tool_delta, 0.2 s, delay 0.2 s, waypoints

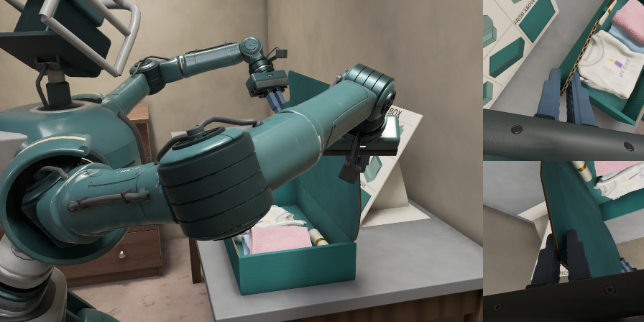R 185 249 766, 12 71 70, -99 0 16, 10. L 98 247 1232, 35 77 -53, -84 1 -54, 9. Base. Camera 497, -1 29 96, 100 4 0

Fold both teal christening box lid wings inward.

R498514501524500524499 L503516501521500475499 B500500500
